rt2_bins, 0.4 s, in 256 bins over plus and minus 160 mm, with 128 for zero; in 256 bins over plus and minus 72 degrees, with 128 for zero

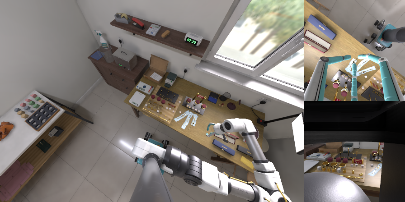R 342 -391 273, 0 0 -100, 0 100 0, 27, tips 0 -19 199, 18 10 199, -17 10 199. Base. Camera 36 12 1187, 39 17 -90, 38 -92 -1

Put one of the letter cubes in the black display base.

0 128 128 128 128 128 128 211 128 126 129 130 129 129 126 129 129 128 128 128
